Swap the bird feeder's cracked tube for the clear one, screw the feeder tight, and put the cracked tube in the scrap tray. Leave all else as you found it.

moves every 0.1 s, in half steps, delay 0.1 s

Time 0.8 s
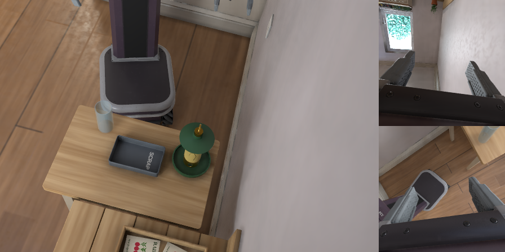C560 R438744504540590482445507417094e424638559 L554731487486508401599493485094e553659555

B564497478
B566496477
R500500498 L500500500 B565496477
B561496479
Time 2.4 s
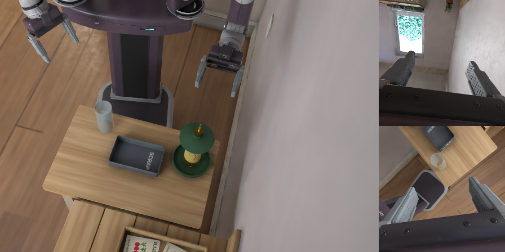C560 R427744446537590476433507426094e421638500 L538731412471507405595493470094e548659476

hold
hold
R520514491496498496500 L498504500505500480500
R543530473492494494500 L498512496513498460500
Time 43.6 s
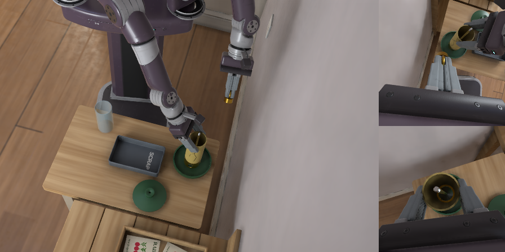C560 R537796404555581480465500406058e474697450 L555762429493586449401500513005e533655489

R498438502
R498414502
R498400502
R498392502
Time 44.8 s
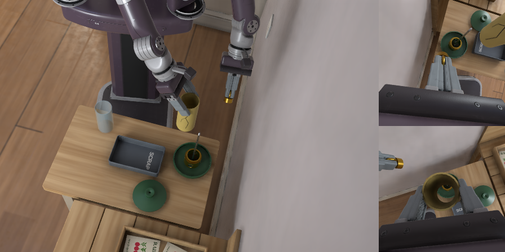C560 R523750411555580478464500407058e459658464 L555762429493586449401500513005e533655489

R427570538502502500500
R433576534
R435578534500502502500
R435578534
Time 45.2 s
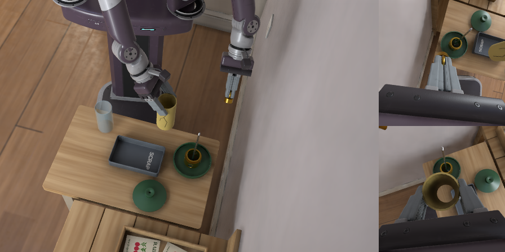C560 R508766418555581478463501407058e453661464 L555762429493586449401500513005e533655488

R435580534e482544487
R439576534500502500500
R439576532
R439576532500502500500
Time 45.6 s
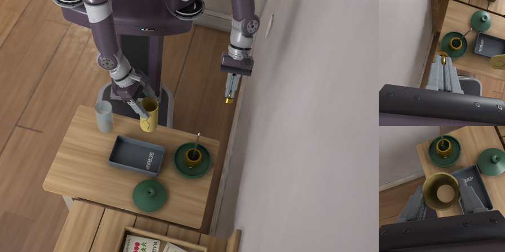C560 R494784425555581477462500408058e449672462 L555762429493586449401500513005e533655489

R439574532
R449562527
R465546519500502502500
R482526511
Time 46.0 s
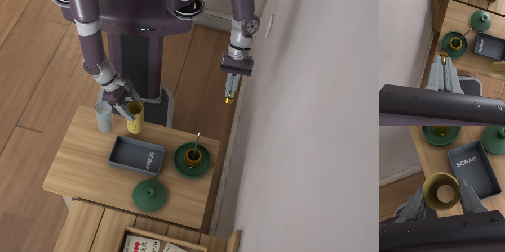C560 R482799431554581477461500408058e444684459 L555762429493586449401500513005e533655489

hold
R498498502500500500500
hold
R498500502
R498512502
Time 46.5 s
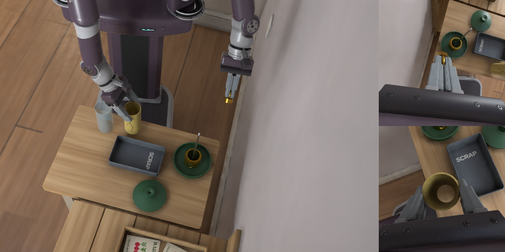C560 R481801432554581477460500408058e444687458 L555762429493586449401500513005e533655489

R498522502
R498524500
R498518502
R498510502
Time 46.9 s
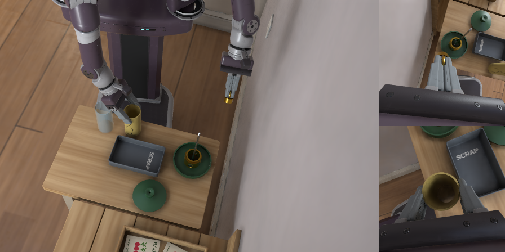C560 R481806432554581477460500408058e444691457 L555762429493586449401500513005e533655489

R500504502500500500528
hold
hold
hold
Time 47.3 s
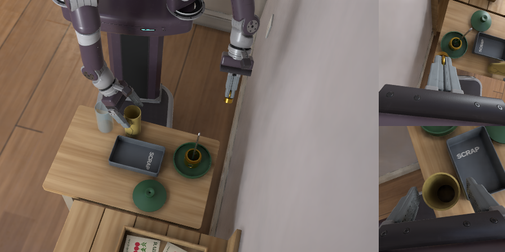C560 R481808432554581477460500408086e444692456 L555762429493586449401500513005e533655489

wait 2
R488474506
R474450509
R450442517
R425450522
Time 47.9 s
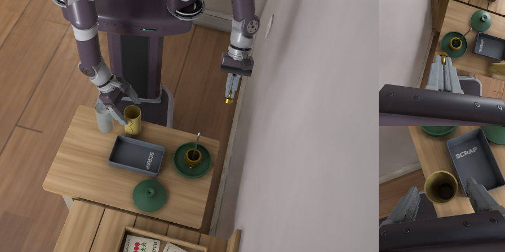C560 R478802433554581477460500408086e442687458 L555762429493586449401500513005e533655489

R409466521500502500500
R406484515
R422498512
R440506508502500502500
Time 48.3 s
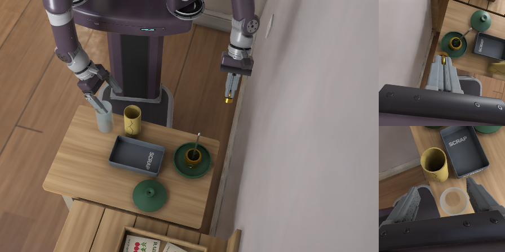C560 R460794437554581476459500409086e427679460 L555762429493586449401500513005e533655489

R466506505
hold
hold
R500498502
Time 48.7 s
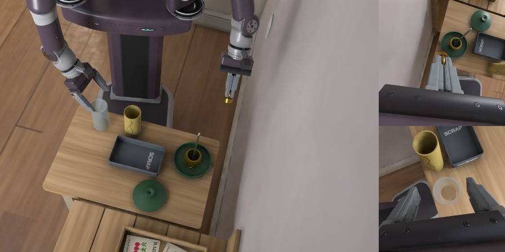C560 R451795438553581477460500409086e420679459 L555762429493586449401500513005e533655489

hold
R496498502
R474500507
R450500515
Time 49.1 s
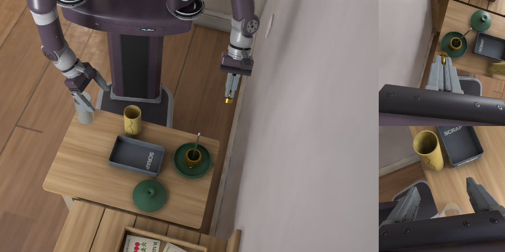C560 R451795438553582477459500409086e420679459 L555762429493586449401500513005e533655489

R439500518
R443500518
R466500511
hold
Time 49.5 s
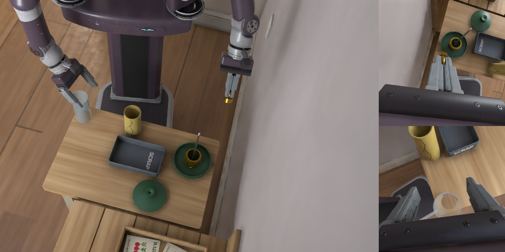C560 R439795441553581476459500409086e409679460 L555762429493586449401500513005e533655489

R500500502
R500500502500500500500
hold
R496498502
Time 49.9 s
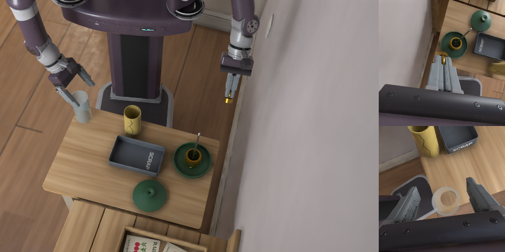C560 R438796442553582477459500409086e408679460 L555762429493586449401500513005e533655489

R482498507
R464498515
R457500519
R462500517
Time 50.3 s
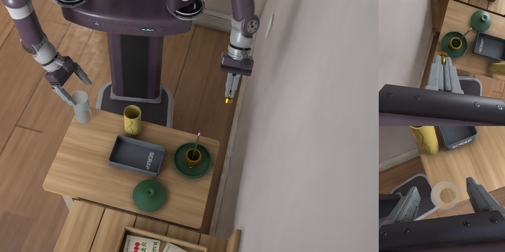C560 R434795443553582476459500409086e404679462 L555762429493586449401500513005e533655489

R476500511
hold
hold
hold
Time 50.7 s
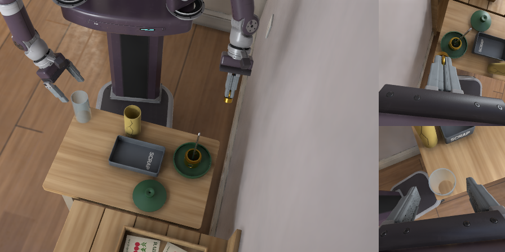C560 R428796446553581477459500409086e399679463 L555762429493586449401500513005e533655489

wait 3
R500500500
hold
hold
R506514498
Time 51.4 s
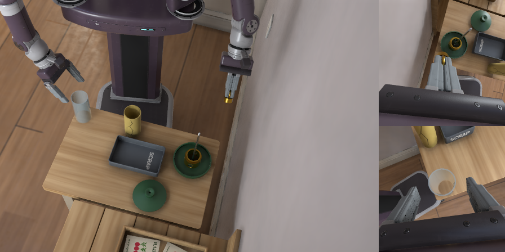C560 R428796445553582477459500409086e399679463 L555762429493586449401500513005e533655489

R512530496
R516538494
R516540492
R516536494
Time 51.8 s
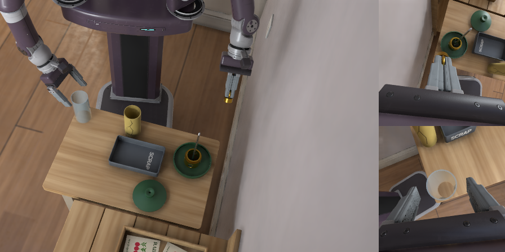C560 R431802444553582477460500409086e400685460 L555762429493586449401500513005e533655489

R512528496
R506516498
hold
hold
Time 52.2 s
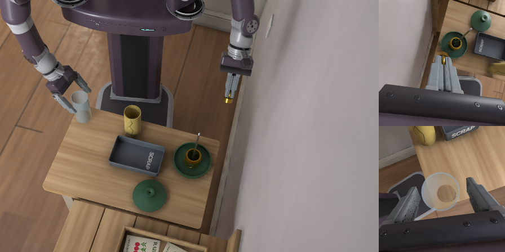C560 R433808443553582477460500409086e402692458 L555762429493586449401500513005e533655489

R500498502500500500460
hold
hold
hold
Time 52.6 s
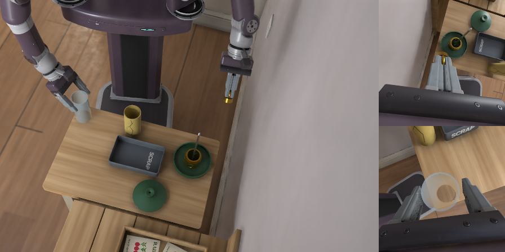C560 R433808443553582477459500409058e402692458 L555762429493586449401500513005e533655489

hold
hold
R512476490
R527452477
R543438465
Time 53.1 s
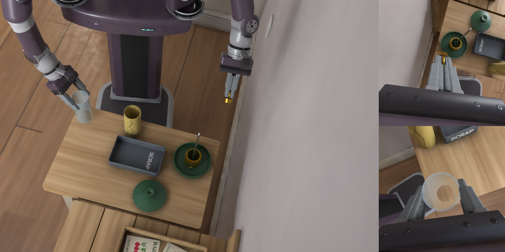C560 R435805441553582477459500409058e404690458 L555762429494586449401500513005e533655489

R555430458500498498500
R561428454
R563430454498498498500
R565430456
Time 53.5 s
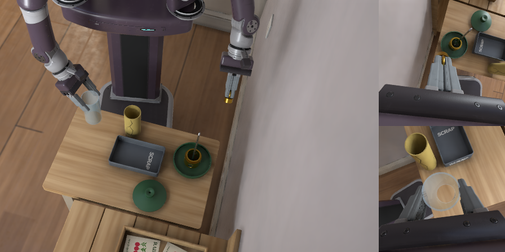C560 R448790431553582477460500408058e416676458 L555762429494586449401500513005e533655489

R567430458500498500500
R571432460
R573434462500498498500
R577436464
